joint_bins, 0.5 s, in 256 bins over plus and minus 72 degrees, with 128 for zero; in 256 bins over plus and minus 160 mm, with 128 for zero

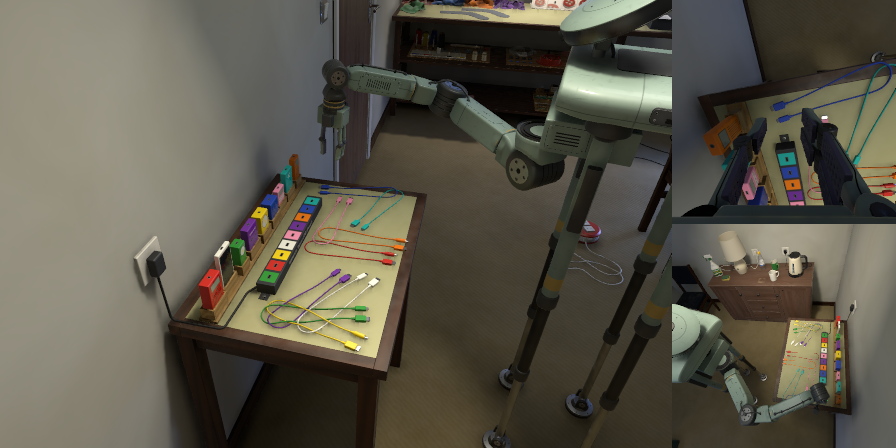R joints 39 99 -77 77 95 -102 -50, 823 3 138, 5 2 -100, -100 1 -5, 44. Torso joints 604. Base. Camera 200 1275 872, 35 -73 -58, -90 -43 0

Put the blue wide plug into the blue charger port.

128 129 126 128 130 129 218 93 128 128 128 128
